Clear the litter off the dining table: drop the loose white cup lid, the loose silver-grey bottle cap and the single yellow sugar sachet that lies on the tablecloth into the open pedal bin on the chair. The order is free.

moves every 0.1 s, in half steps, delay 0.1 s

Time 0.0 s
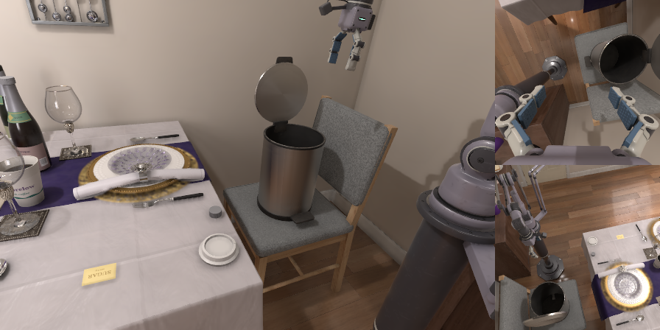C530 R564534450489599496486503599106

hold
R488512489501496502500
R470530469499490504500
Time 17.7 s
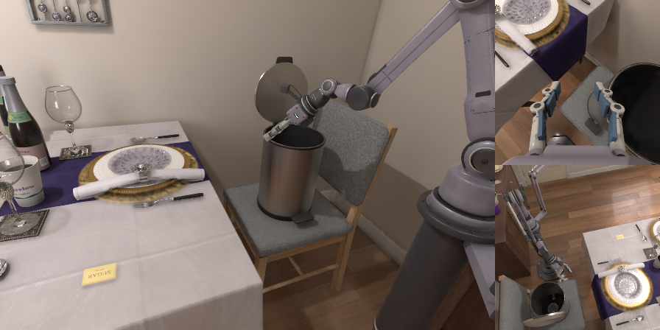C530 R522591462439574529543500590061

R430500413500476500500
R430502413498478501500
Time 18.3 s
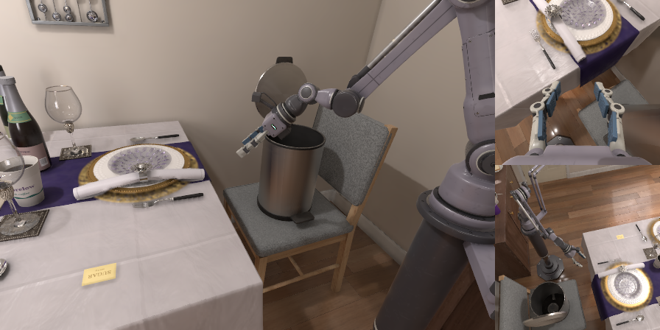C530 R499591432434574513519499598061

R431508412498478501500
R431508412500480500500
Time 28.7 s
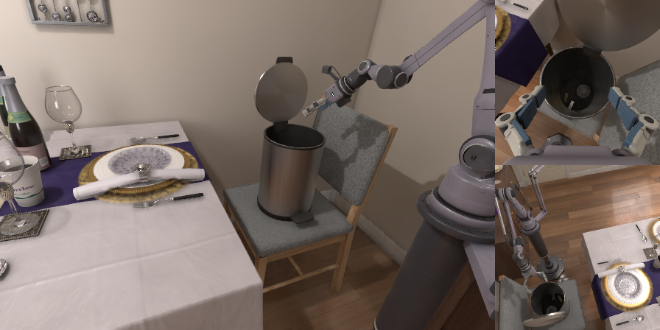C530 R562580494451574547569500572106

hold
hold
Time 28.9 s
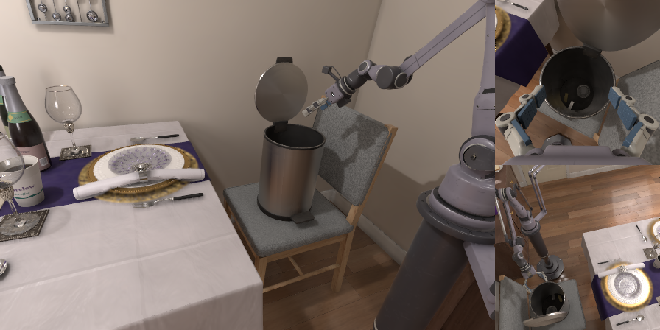C530 R562581494451573547569500572106

hold
hold
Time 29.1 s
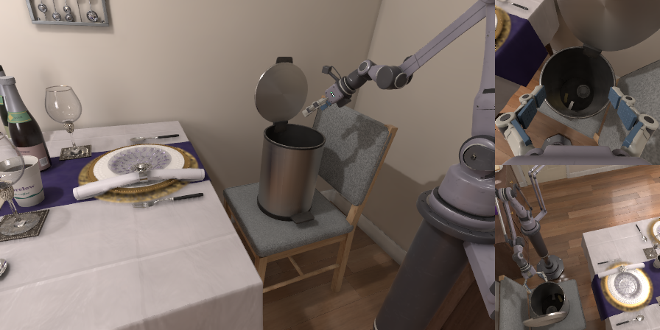C530 R562581494451573547569500572106

hold
hold
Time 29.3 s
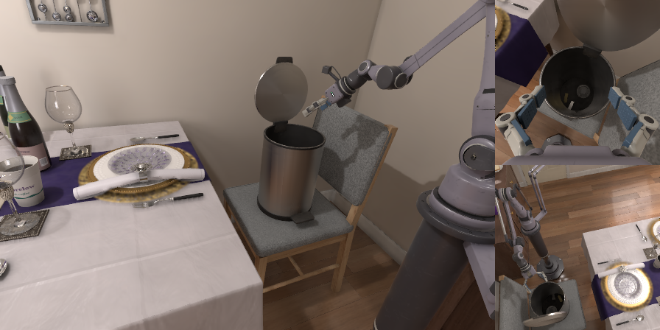C530 R562581494451573547569500572106

hold
hold
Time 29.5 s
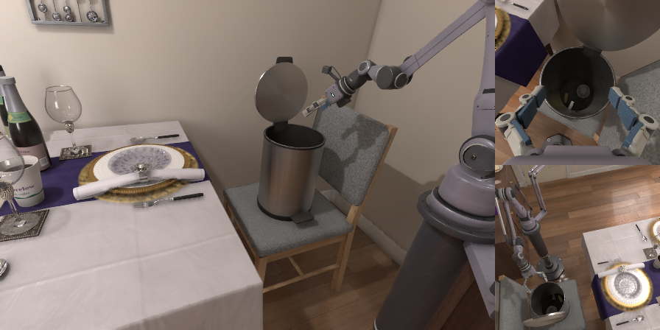C530 R562581494451573547569500572106

done
